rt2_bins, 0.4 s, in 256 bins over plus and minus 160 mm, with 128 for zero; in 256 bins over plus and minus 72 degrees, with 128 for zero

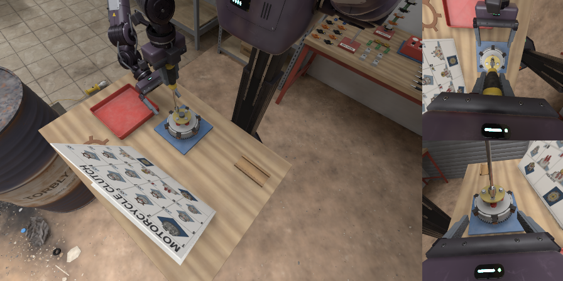R 337 -178 936, 1 84 -54, 100 -1 0, 110. L 341 -117 1112, 0 1 -100, -100 5 0, 29. Base. Camera 611 255 1539, -38 -28 -88, -65 76 4

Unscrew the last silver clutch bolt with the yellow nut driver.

0 128 128 128 128 128 128 0 127 129 128 128 128 40 254 128 128 128
